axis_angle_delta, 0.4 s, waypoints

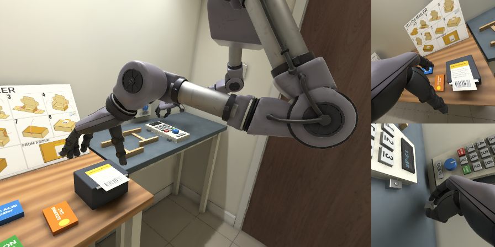R 395 -524 43, 30 -41 -86, 90 41 12, 20, tips 15 29 125, 22 64 126, 5 64 125, -12 42 57, -28 40 52. L 260 300 188, 0 0 -100, -100 0 0, 96, tips 15 12 123, 26 -105 124, 5 -106 125, -16 -106 122, -40 -102 103. Base. Camera -12 673 443, 19 -93 -32, -96 -24 13

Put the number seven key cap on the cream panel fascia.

right position: -2.1 0.7 -0.2; rotation: -0.03 -0.01 -1.00 24.3; gripper: 0.5; thumb: 0.1 0.8 -0.2; index: 0.0 -0.5 -0.1; middle: 0.0 -0.3 -0.1; ring: 0.0 0.0 0.0; little: 0.0 0.0 0.0
left position: 0.0 0.0 0.0
base: 0.0 0.0 0.0
